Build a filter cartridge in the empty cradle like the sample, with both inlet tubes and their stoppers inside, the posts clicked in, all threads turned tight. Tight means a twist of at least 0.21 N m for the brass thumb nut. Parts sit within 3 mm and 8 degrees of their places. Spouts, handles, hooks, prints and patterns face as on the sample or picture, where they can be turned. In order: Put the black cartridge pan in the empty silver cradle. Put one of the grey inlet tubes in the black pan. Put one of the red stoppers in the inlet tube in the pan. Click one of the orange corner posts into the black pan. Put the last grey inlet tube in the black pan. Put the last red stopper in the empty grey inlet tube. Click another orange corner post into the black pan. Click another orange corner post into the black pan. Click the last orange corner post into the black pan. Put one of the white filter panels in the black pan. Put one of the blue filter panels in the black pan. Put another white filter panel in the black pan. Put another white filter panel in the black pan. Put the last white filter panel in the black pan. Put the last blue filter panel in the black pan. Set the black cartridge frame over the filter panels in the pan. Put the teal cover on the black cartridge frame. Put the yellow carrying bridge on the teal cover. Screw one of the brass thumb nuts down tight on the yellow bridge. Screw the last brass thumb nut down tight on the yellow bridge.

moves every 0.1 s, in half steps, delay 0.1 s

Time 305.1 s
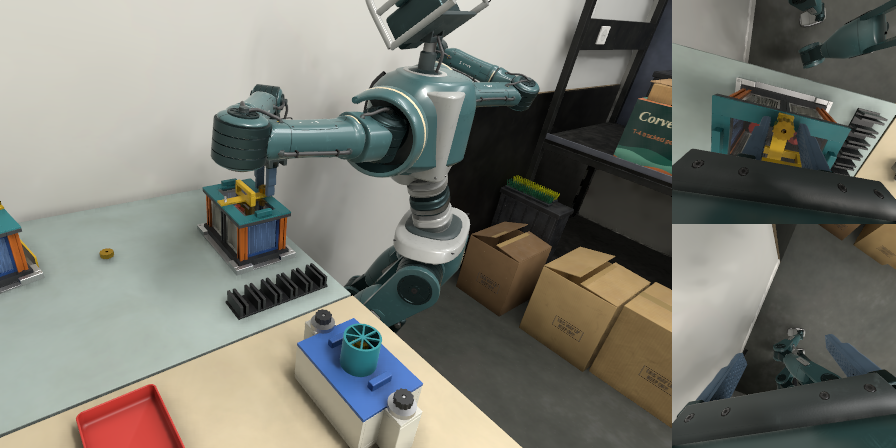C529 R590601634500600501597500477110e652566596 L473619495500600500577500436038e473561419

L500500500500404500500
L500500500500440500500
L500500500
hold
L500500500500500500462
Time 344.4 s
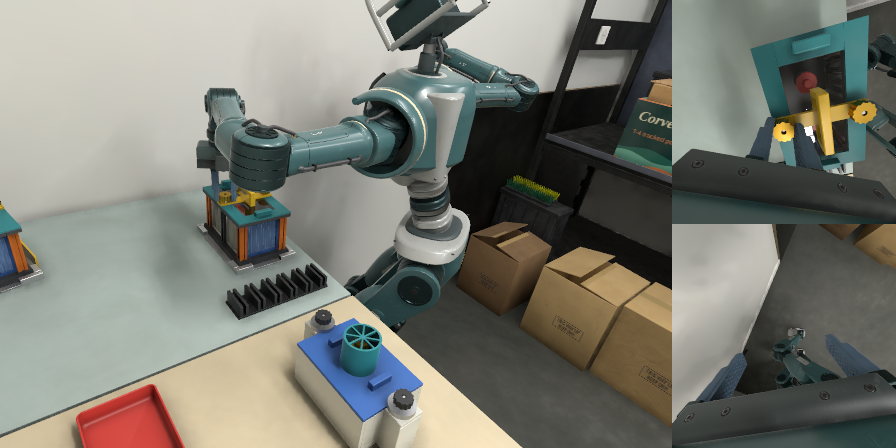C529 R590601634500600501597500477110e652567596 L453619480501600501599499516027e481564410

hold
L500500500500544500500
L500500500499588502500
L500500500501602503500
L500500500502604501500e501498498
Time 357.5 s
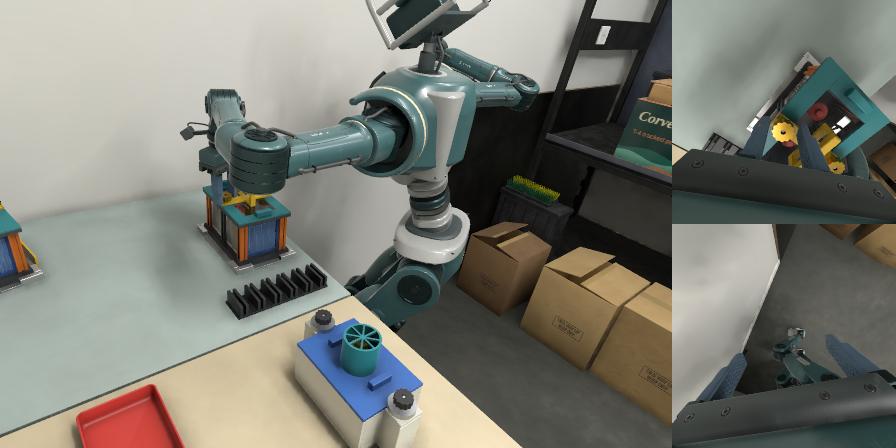C529 R590601634500600501597500477110e652566596 L453620481500600501526499596038e481566410

L500500500501396498500e503492499
L500500500500394500500
L500500500500394500500
L500500500501396498500
L500500500501396498500
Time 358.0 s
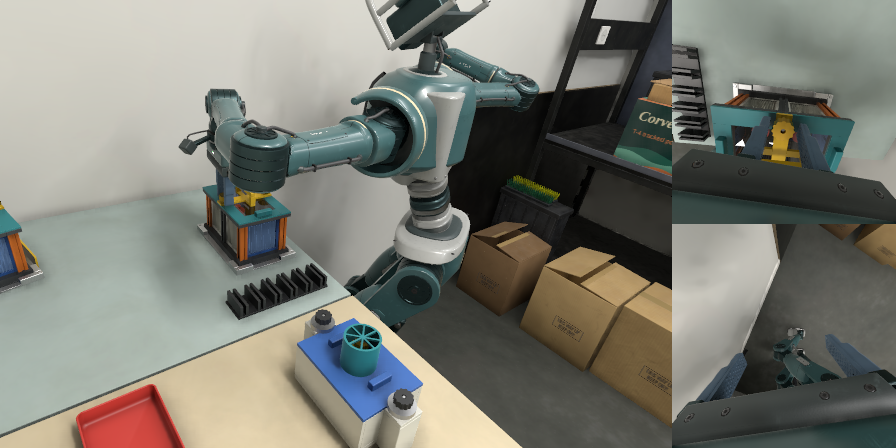C529 R590601634500600501597500477110e652566596 L453620481500600501434499575038e481565410

L500500500498394499500
L500500500498398499500
L500500500500394500500e502496497
L501500498501396498500
L500500500501394498500
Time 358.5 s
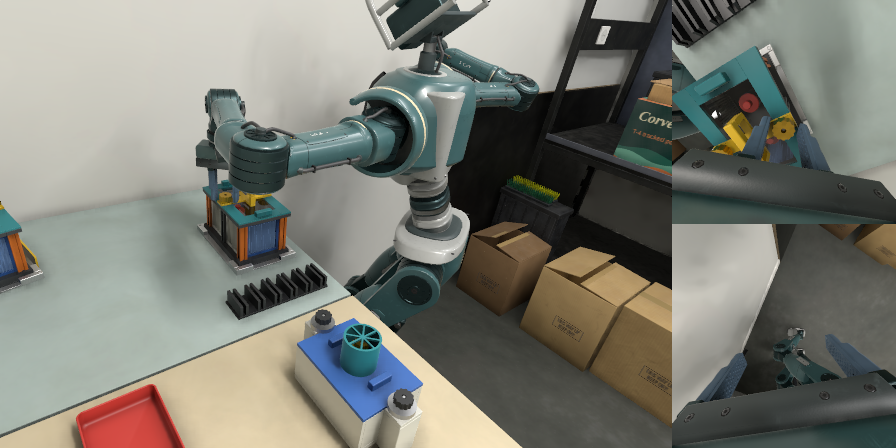C529 R590601634500600501597500477110e652566596 L453620481500600501400500496038e481565410

L500500500500394500500
L500500500498396499500
L500500500499396497500e499494502
L499500502501394498500
L500500500500396500500
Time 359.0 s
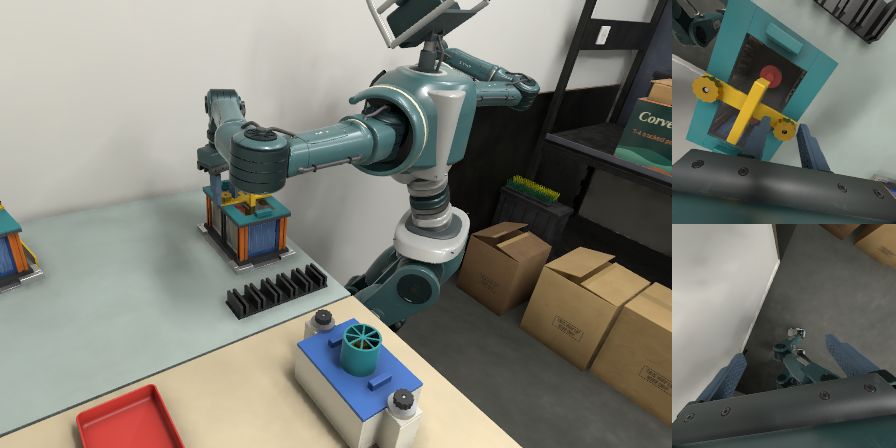C529 R590601634500600501597500477110e652565596 L453620480501600501449501414038e481565410

L500500500498396499500
L500500500498394499500
L500500500500396500500
L500500500500396500500e503494499
L500500500501396498500
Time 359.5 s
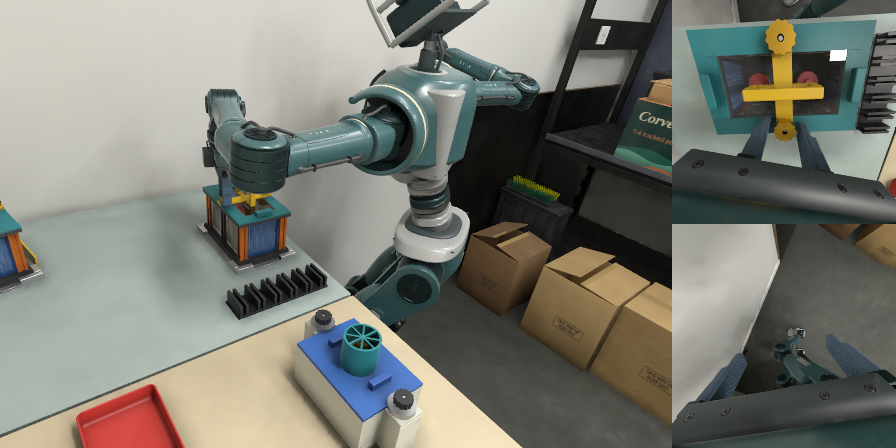C529 R590601634500600501597501477110e652566596 L453620481500600501553501415038e481565410

L500498500501396498500
L500500500499394497500
L500500500499396497500
L500500500500404500500
L500500500500440500500
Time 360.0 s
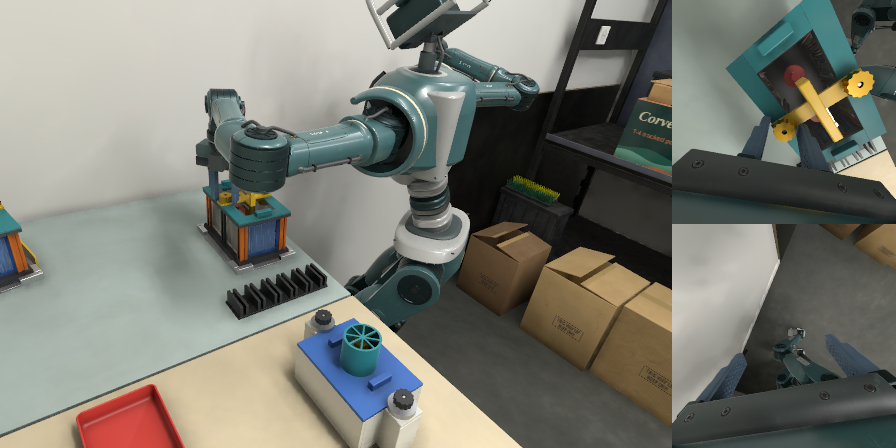C529 R590601634500600501597500477110e652566596 L453620481501600501599499488038e481565410

L500500500500478500500e499494502
hold
L500500500500502500462
hold
L500500500
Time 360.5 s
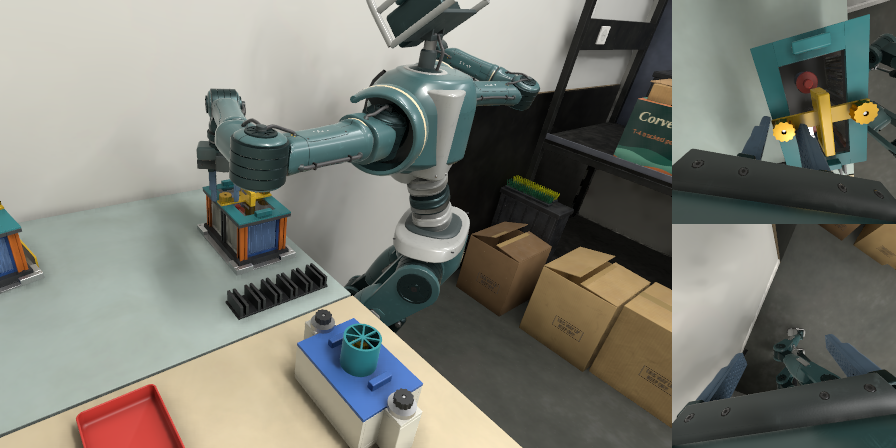C529 R590601634500600501597500477110e652565596 L453620481500600501599500515032e481564410

hold
hold
hold
L500500500500544500500
L500500500500588500500
L500500500500604500500
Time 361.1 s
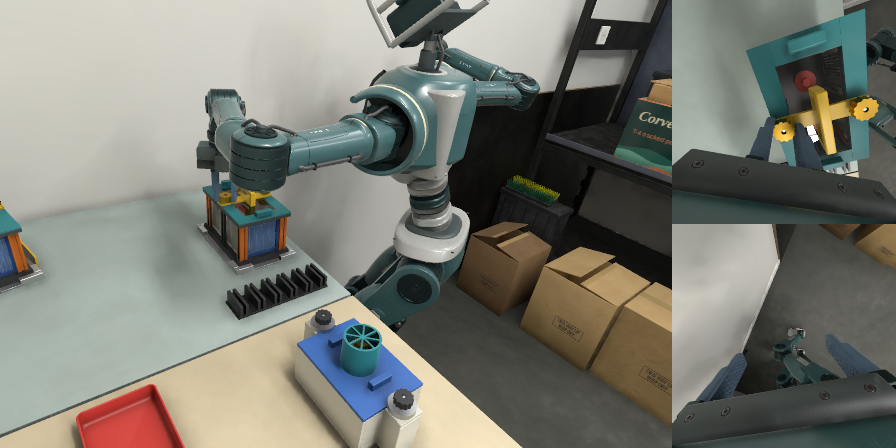C529 R590601634500600501597500477110e652565596 L453620481501600501600499493027e481565410

L500500500501604503500
L500500500501604503500e503496499
L499500502501606503500
L499500502502606501500
L499500502502604501500
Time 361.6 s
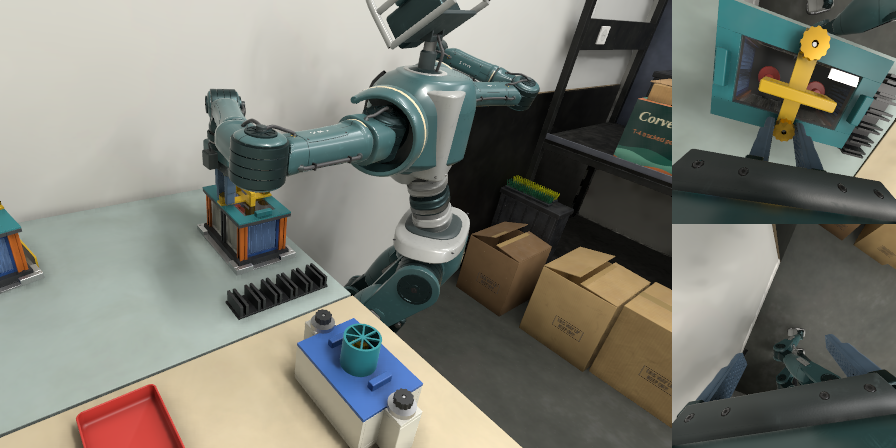C529 R590601634500600501597501477110e652566596 L453620480501600501549500413027e481565410

L499500502502604501500
L499500502502604501500
L499500502503604502500e504498498
L499500502503606502500
L498500503503606502500
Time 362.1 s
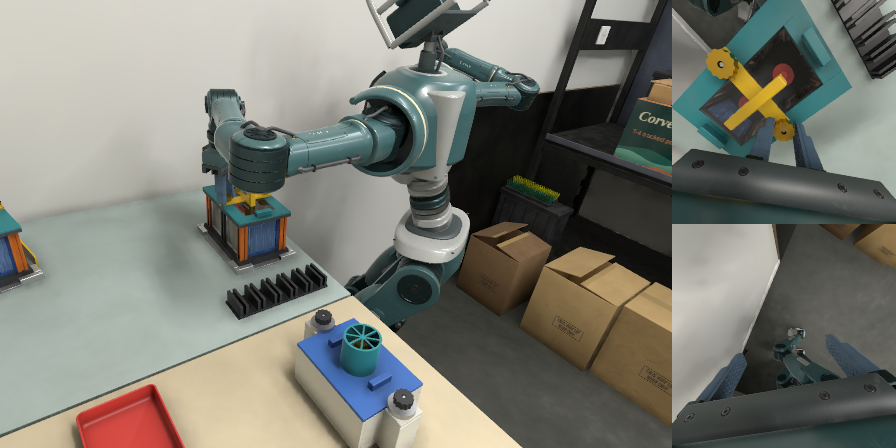C529 R590601634500600501597501477110e652566596 L453620480501600500453501411027e481565410

L498500503502604501500
L498500503502604501500
L498500503502604501500e502498497
L498500503502604501500
L500500504502604501500
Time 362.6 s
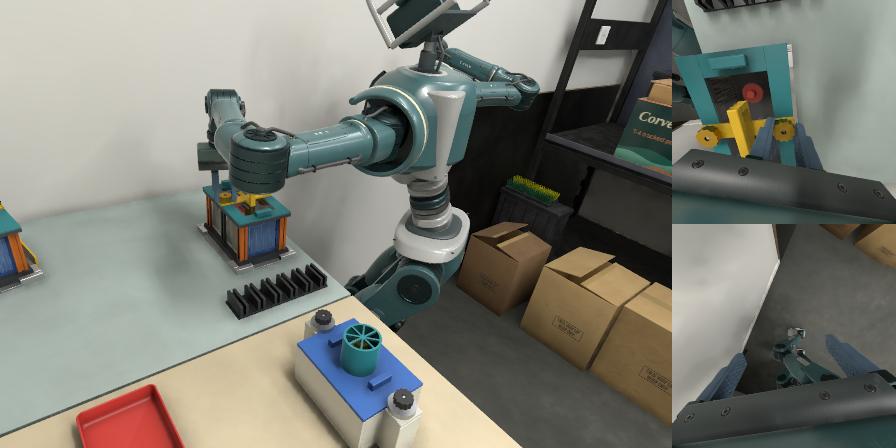C529 R590601634500600501597500477110e652566596 L453620480501600500401501490027e481565410

L500500504502606501500
L501500503503606502500
Re498500499 L501500503503604502500e504496498
L501500503502606501500
L501500503502604501500
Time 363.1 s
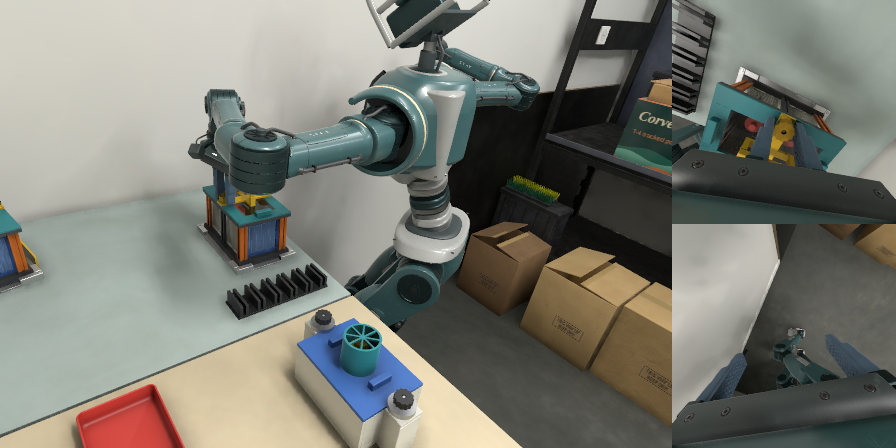C529 R590601634500600501597501477110e652566596 L453620480501600501438500578027e481565410

L501500503502604501500
L501500503502604501500
L501500503502604501500
L501500503502606501500e501498498
L502500501502604501500
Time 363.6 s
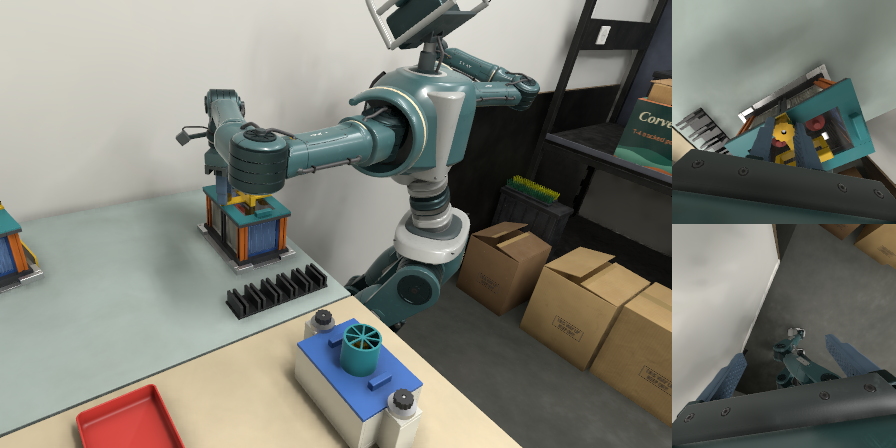C529 R590601634500600501597500477110e652565596 L453620480501600500531500595027e481566410

L502500501502604501500
L502500501502598501500
L500500500502560501500
L500500500500522500500
L500500500500504500500
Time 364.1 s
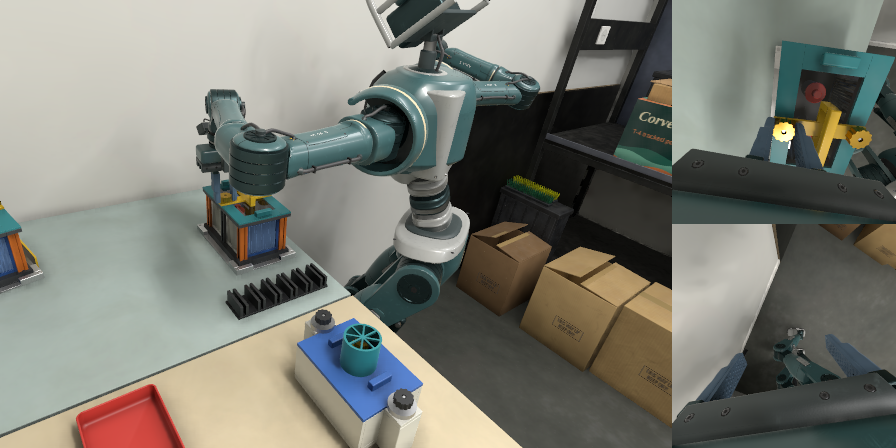C529 R590601634500600501597500477110e652565596 L453620481500600501588499547027e481566410

hold
L500500500500500500511
hold
hold
hold
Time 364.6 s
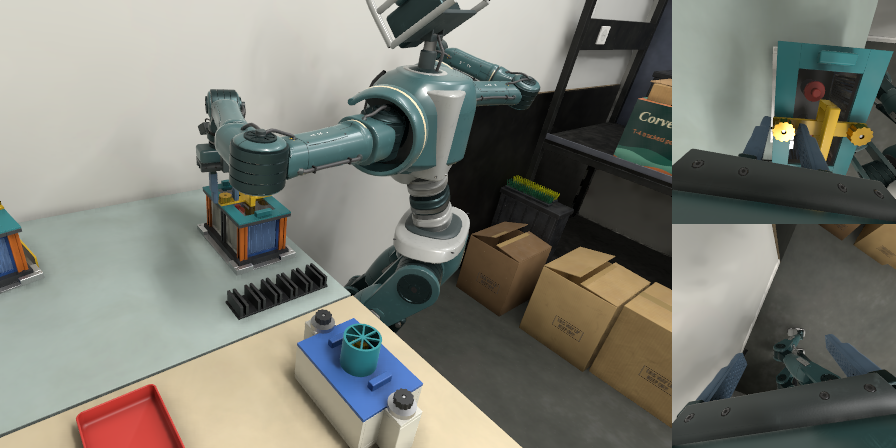C529 R590601634500600501597500477110e652565596 L453620481500600501589499546038e481566410

L500500500500492500500
L500500500500456500500e502492501
L500500500501416498500
L499498502501400498500
L500500500499396497500
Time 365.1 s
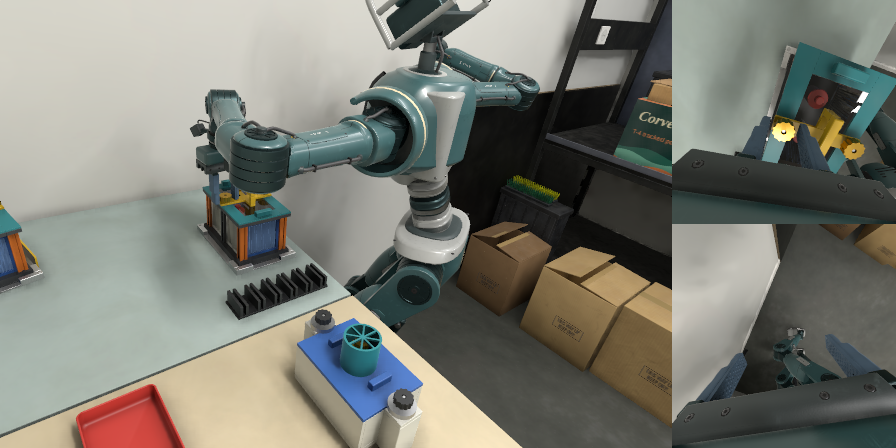C529 R590601634500600501597501477110e652566596 L453620481500600501561499579038e481565410

L500500500498396499500
L500500500500396500500
L500502500500396500500e502498497
L500500500501396498500
L500500500501396498500
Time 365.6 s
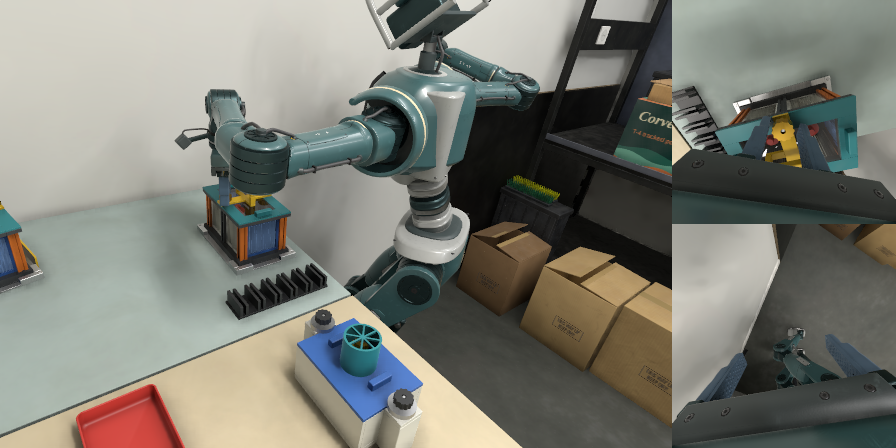C529 R590601634500600501597500477110e652565596 L453620481500600501467499595038e481565410

L500500500498396499500
L500500500498396499500e500496500
L500500500501396498500
L500500500500394500500
L500500500500394500500
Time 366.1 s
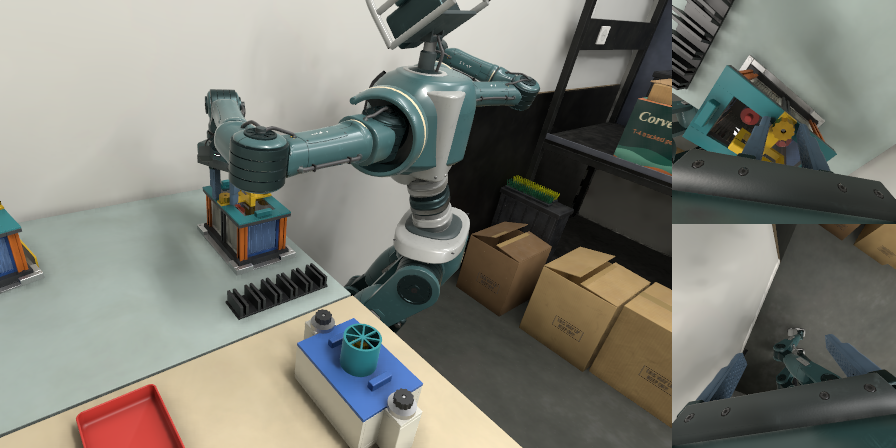C529 R590601634500600501597501477110e652565596 L453620481501600501406500534038e481565410

L500500500501396498500
L500500500501396498500e502492501
L500500500498396499500
L500498500498396499500
L500500500501394498500
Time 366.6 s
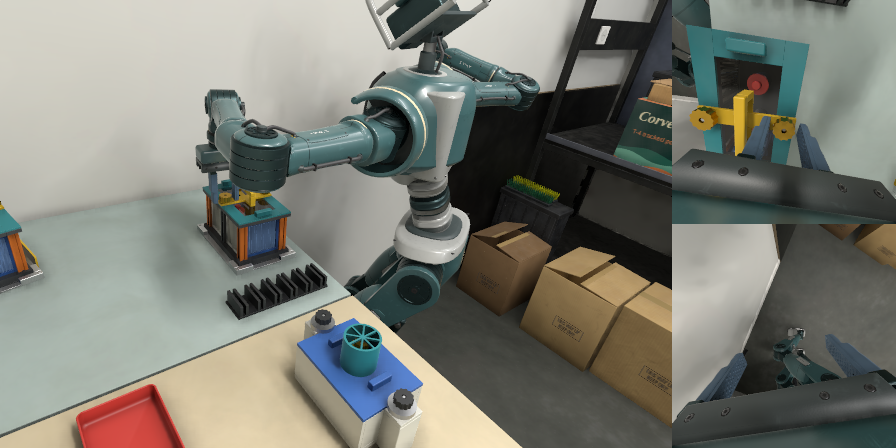C529 R590601634500600501597501477110e652566596 L453620481500600501426501432038e481565410

L500500500501396498500
L500500500498394499500
L502500501498396499500
L500500500500394500500e502492501
L500500500500396500500
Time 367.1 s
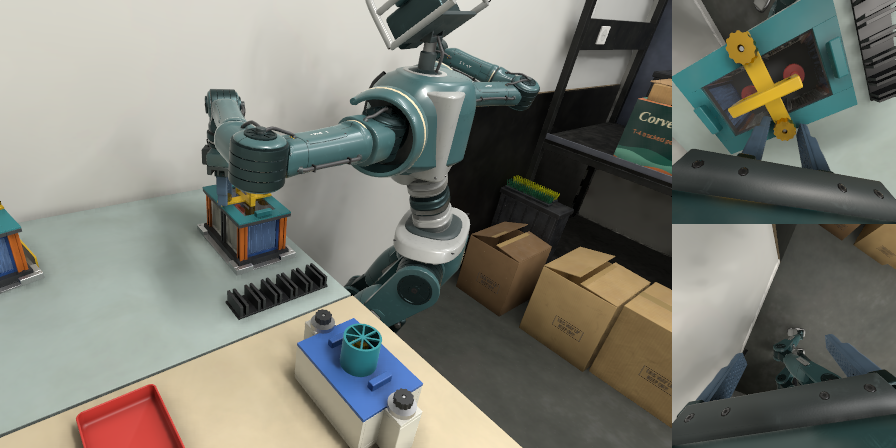C529 R590601634500600501597500477110e652566596 L453620481501600501517501401038e481564410

L500500500501396498500
L500502500499396497500
L500500500499396497500
L500498500500394500500
L500500500500396500500
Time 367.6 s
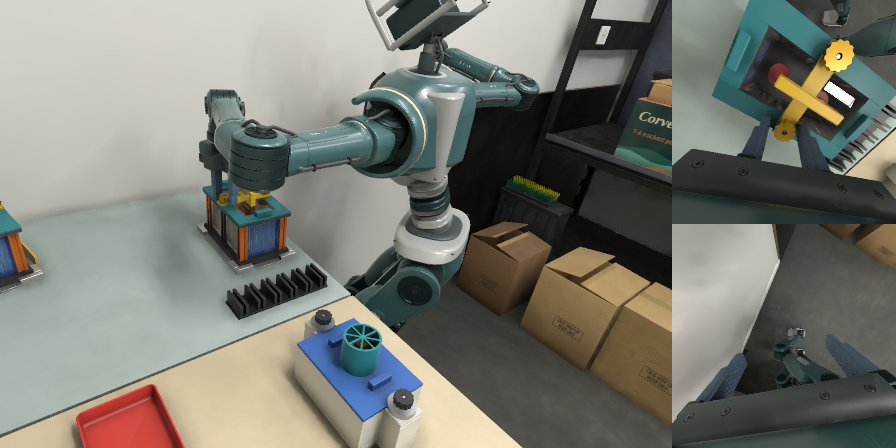C529 R590601634500600501597500477110e652566596 L453620481501600501592500460038e481565410

L500502500499404497500
L500500500500440500500e500496500
L500500500500478500500
hold
L500500500500502500462
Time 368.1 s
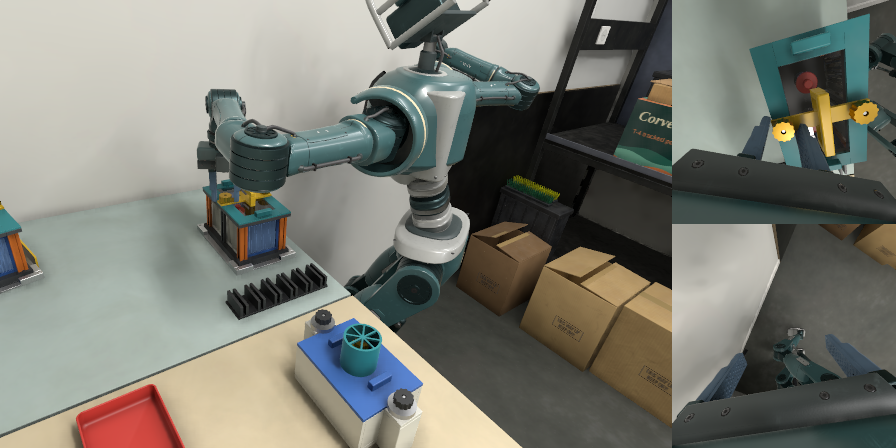C529 R590601634500600501597500477110e652565596 L453620481501600501599499516038e481565410

hold
L500500500500500500500
L500500500
hold
hold
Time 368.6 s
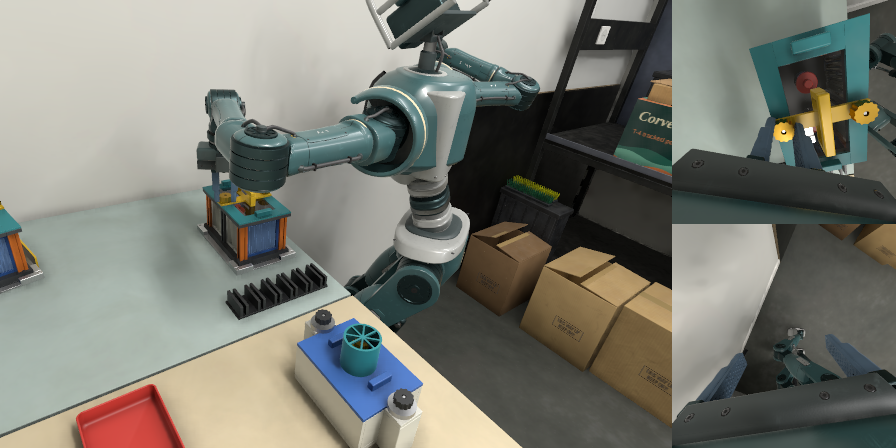C529 R590601634500600501597500477110e652565596 L453620481500600501599499516025e481565410

hold
L500500500500542500500
L500500500500584500500
L500500500500600500500
L500500500501600503500
L500500500501602503500e501494503
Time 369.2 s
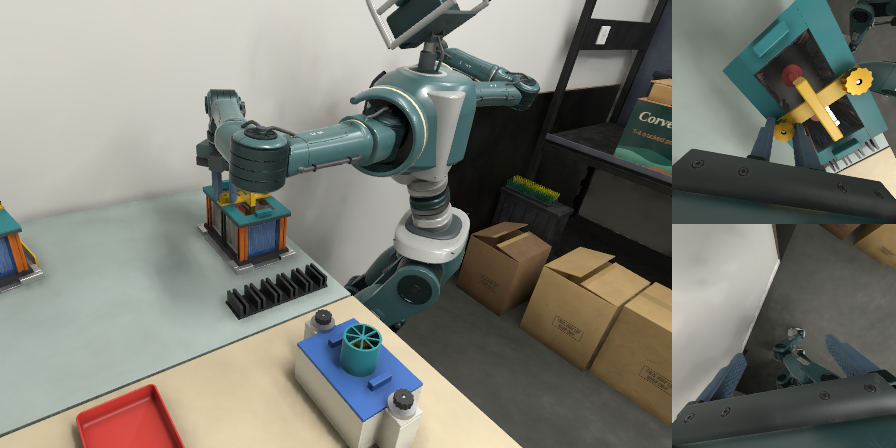C529 R590601634500600501597500477110e652565596 L453620481501600501591499458025e481565410

L497500501501602503500
L497500501502600501500
L497500501502600501500
L499500502501600503500
L499500502503600502500
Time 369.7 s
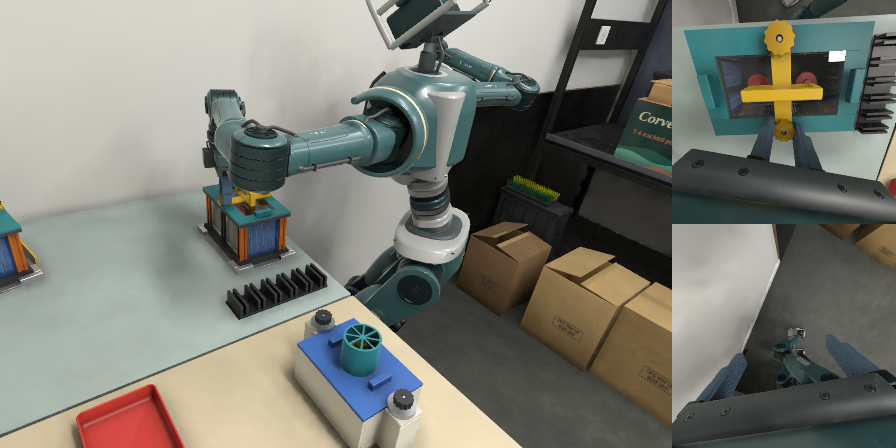C529 R590601634500600501597501477110e652566596 L453620480501600500526500404025e481565410

L498500503502600501500
L498500503502600501500e501496498
L498500503503600502500
L498500503502600501500
L498500503502602501500
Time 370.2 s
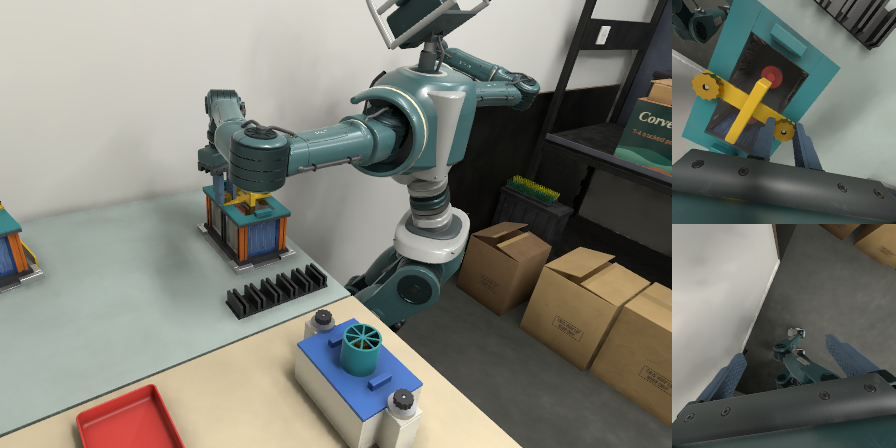C529 R590601634500600501597500477110e652565596 L453620480501600500430501428025e481565410

L498500503502602501500
L500500504502600501500
L500500504503600502500e503496499
L500500504503602502500
L500500504502600501500
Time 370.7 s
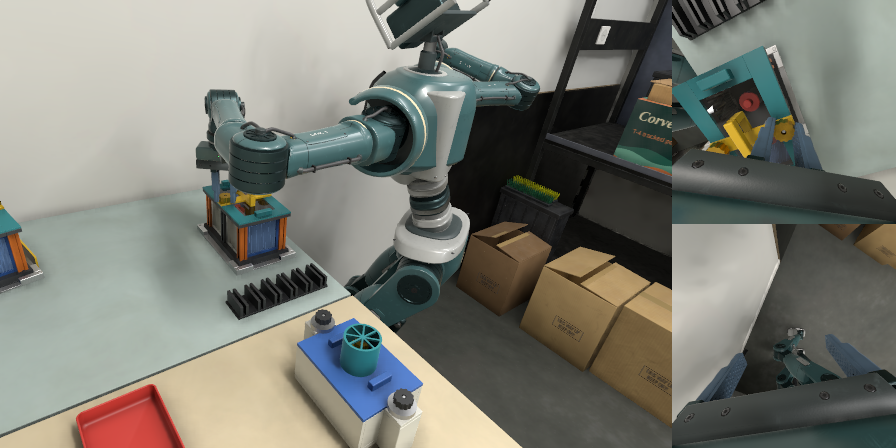C529 R590601634500600501597500477110e652565596 L453620480501600500400501507025e481565410

L500500504502600501500
L500500504502592501500
L500500504502558501500
L502500504502522501500
hold
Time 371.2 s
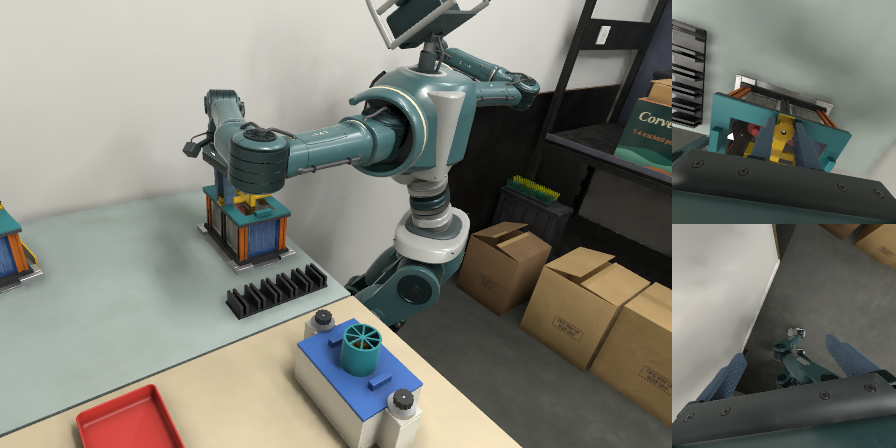C529 R590601634500600501597501477110e652565596 L452620480501600500437500578025e481566410

hold
hold
hold
L501500503502546501500
L501500503502584501500e502492501
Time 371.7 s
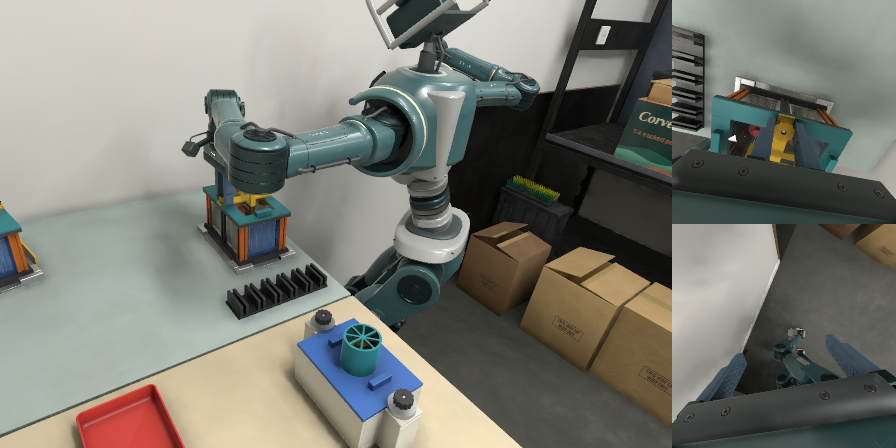C529 R590601634500600501597500477110e652565596 L452620480501600500441500581025e481566410

L502500504502562501500
hold
hold
L501500503503502499500
hold
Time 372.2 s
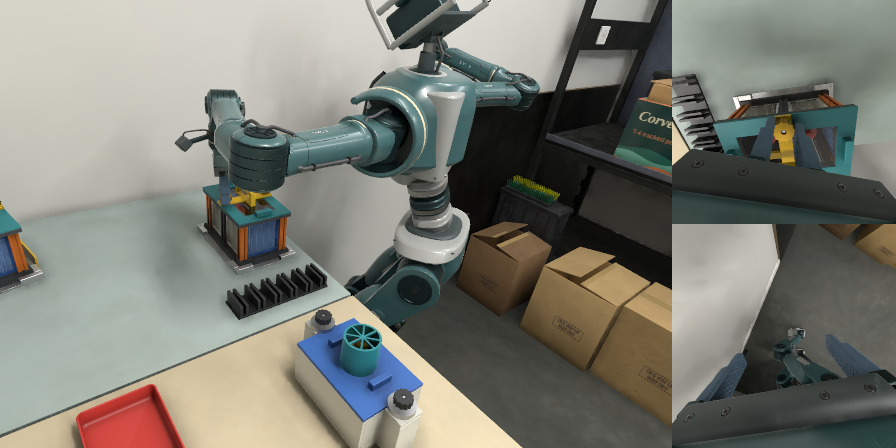C529 R590601634500600501597500477110e652566596 L452620480501600500473500596025e481565410

hold
L502500504502546501500
L502500504502584501500
L501500503502564501500
L502500501503526499500
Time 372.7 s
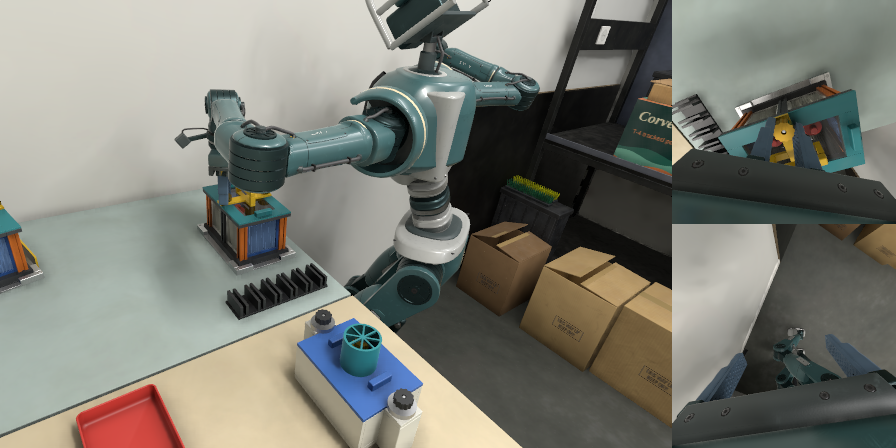C529 R590601634500600501597500477110e652566596 L452620480500600500509500600025e481565410

hold
hold
hold
hold
hold
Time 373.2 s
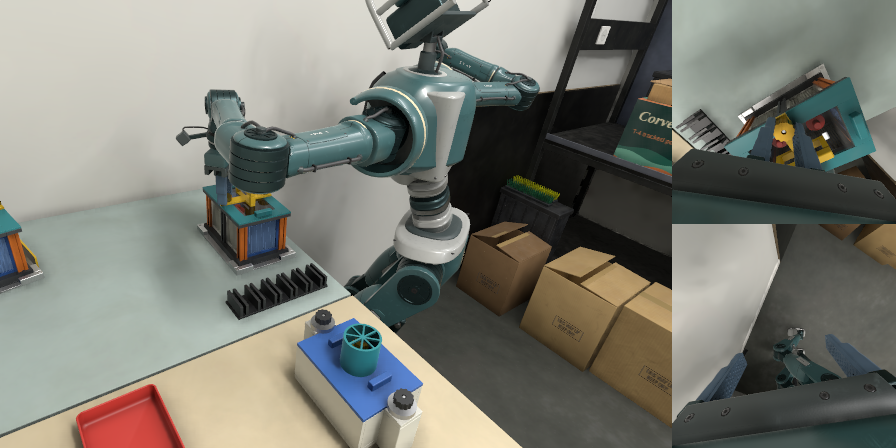C529 R590601634500600501597500477110e652566596 L452620480500600501513499599025e481565410

L501500503500548500500
L501500503502588501500
L502500501502566501500
L502500501500528500500
hold
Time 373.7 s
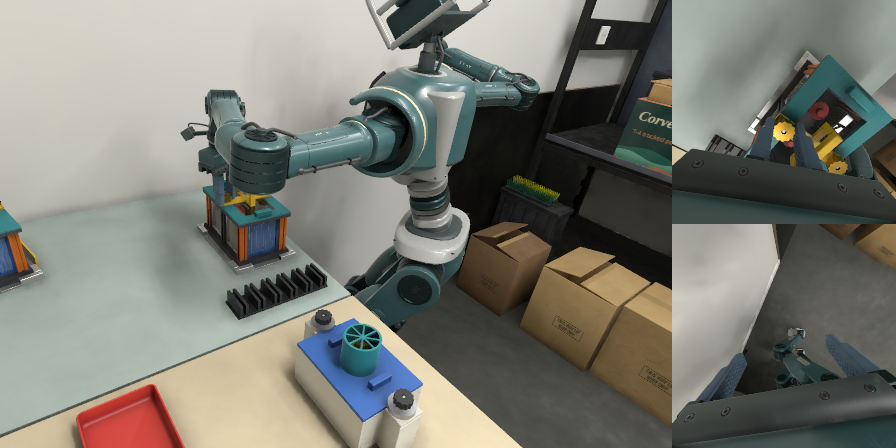C529 R590601634500600501597500477110e652566596 L453620480500600501551499586027e481566410

hold
hold
hold
L501500503502502501512
hold
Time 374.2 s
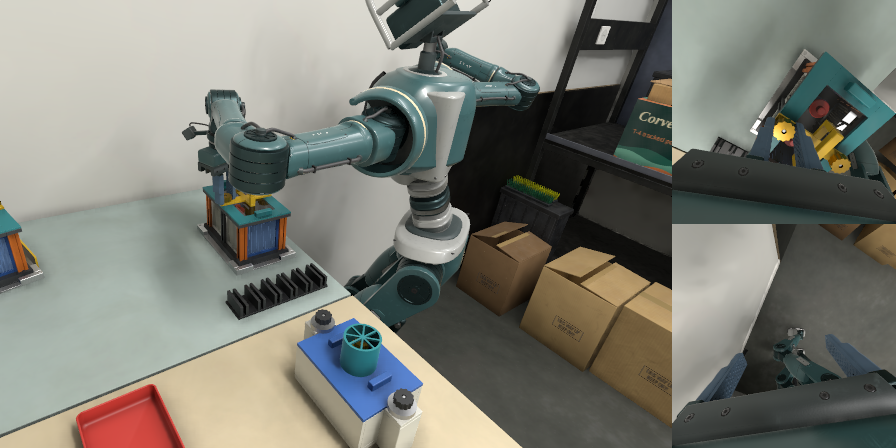C529 R590601634500600501597500477110e652566596 L453620480500600501552499585027e481566410

hold
hold
hold
hold
L499486497
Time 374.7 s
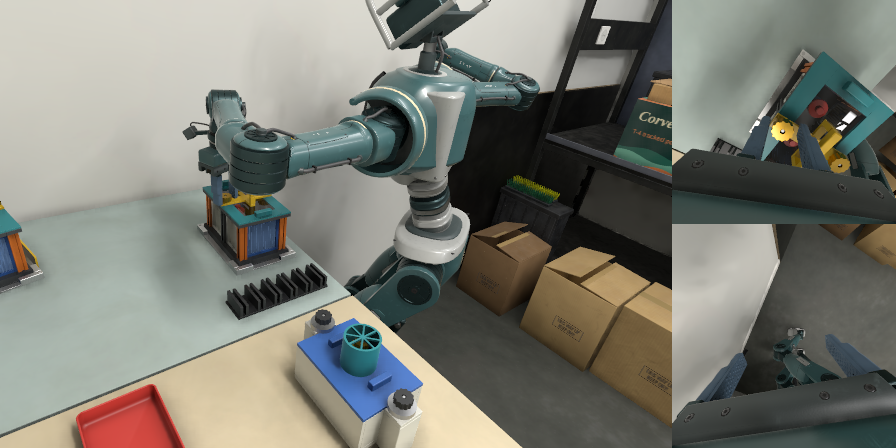C529 R590601634500600501597500477110e652566596 L453620481500600501553499585039e481566410

L501472494498500499500
L511458486
L520450474500500500540
L532450458500500500540
L540452444500500500537
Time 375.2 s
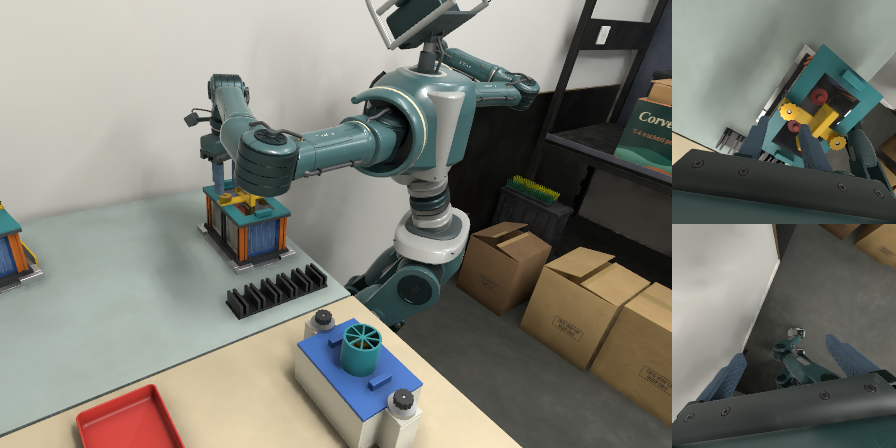C529 R590601634500600501597500477110e652566596 L457609475500600501553499585052e487565405

L546454439
L546462439
L540472444
L535482453
L527492467
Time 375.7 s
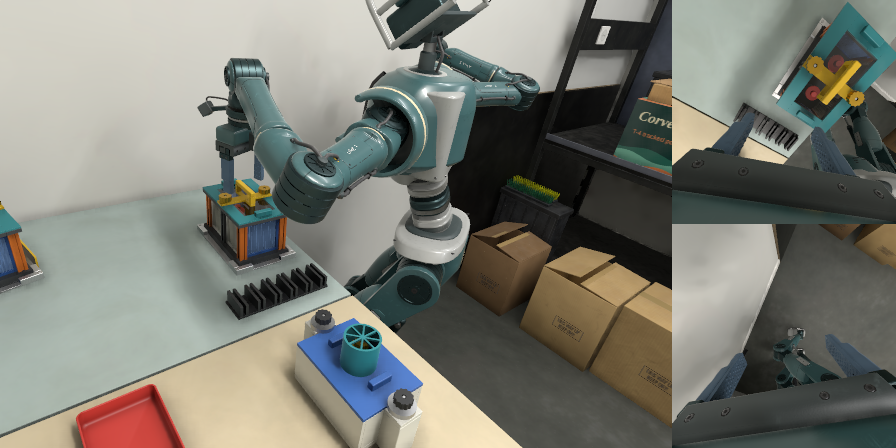C529 R590601634500600501597500477110e652566596 L468600459500600501553499585080e504569396

L514498480
L505500491
hold
L500500500
hold
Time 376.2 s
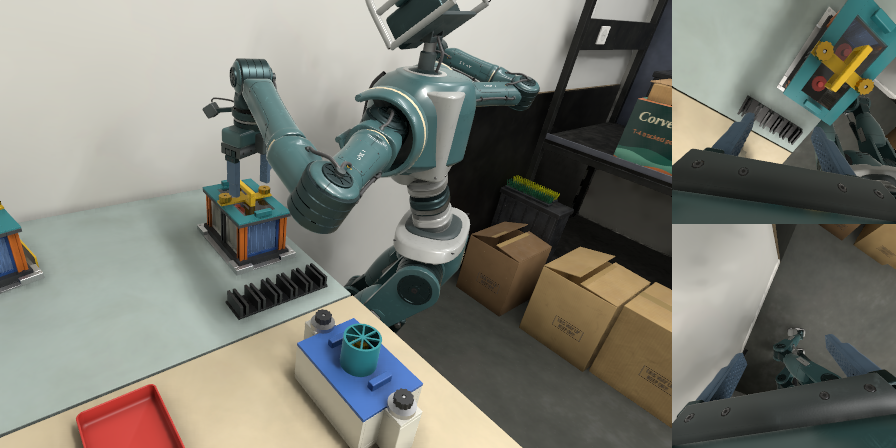C529 R590601634500600501597500477110e652566596 L470599457500600501553499585080e507570395

hold
hold
hold
hold
hold
